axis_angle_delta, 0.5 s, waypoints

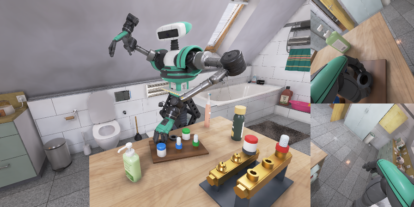R 429 32 1396, 0 0 -100, 100 0 0, 96, tips 15 -12 123, 21 106 124, 4 106 125, -13 107 122, -28 104 102. L 372 395 939, 0 -1 -100, -97 -26 0, 39, tips 15 -21 124, 24 -75 125, 6 -76 125, -10 -40 61, -21 -40 55. Base. Camera 678 972 1393, -41 -85 -34, -89 46 -7

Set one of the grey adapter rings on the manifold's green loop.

right position: 0.0 0.0 0.0; rotation: 0.73 -0.62 -0.29 0.1
left position: -0.1 1.0 8.2; rotation: 0.00 0.01 1.00 27.2; gripper: 2.5; thumb: 0.1 -1.0 -0.2; index: -0.1 0.5 -0.1; middle: 0.0 0.5 -0.1; ring: 0.0 -0.1 -0.4; little: 0.0 -0.1 -0.4
base: 0.0 0.0 0.0
